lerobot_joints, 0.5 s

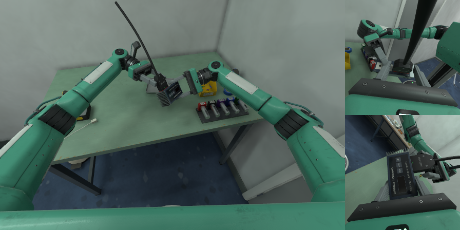R joints 62 28 -63 72 134 -72 -138, 648 -23 167, -28 92 -29, 44 39 81, 65. L joints 66 21 -56 59 139 -96 -72, 643 45 228, -54 -82 -17, -84 51 20, 62. Torso joints 616. Camera 135 -2 603, 64 -2 -77, -2 -100 0
{"right_j1.pos": 62.2, "right_j2.pos": 27.9, "right_j3.pos": -63.0, "right_j4.pos": 71.6, "right_j5.pos": 133.8, "right_j6.pos": -72.1, "right_j7.pos": -137.9, "right_grip.pos": 59, "left_j1.pos": 65.7, "left_j2.pos": 21.2, "left_j3.pos": -56.4, "left_j4.pos": 59.0, "left_j5.pos": 138.8, "left_j6.pos": -95.7, "left_j7.pos": -72.0, "left_grip.pos": 56, "t1.pos": 616.5}

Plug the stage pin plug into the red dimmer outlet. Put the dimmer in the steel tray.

{"right_j1.pos": 62.1, "right_j2.pos": 27.9, "right_j3.pos": -62.8, "right_j4.pos": 71.5, "right_j5.pos": 134.1, "right_j6.pos": -72.2, "right_j7.pos": -138.1, "right_grip.pos": 50, "left_j1.pos": 66.0, "left_j2.pos": 21.4, "left_j3.pos": -56.0, "left_j4.pos": 57.9, "left_j5.pos": 138.9, "left_j6.pos": -96.6, "left_j7.pos": -72.2, "left_grip.pos": 56, "t1.pos": 616.7}
